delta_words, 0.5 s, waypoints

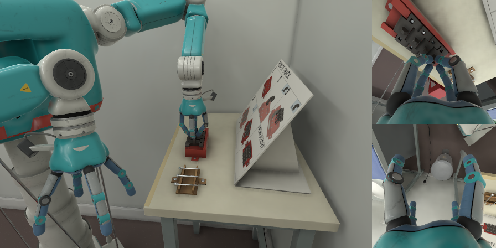R -173 277 280, 3 97 -22, 77 12 63, 126, tips 0 -73 123, 72 0 123, 0 72 123, -72 0 123. L 9 352 665, 1 100 1, 99 -1 -15, 11, tips 0 12 123, 12 0 123, 0 -12 123, -15 0 123. Base. Camera 426, -2 43 90, 100 5 0

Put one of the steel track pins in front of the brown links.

R right 1 up 12 away 1i500500500 L up 12 tipaway 0 open 2t500500500i502500500m500499500r501500500
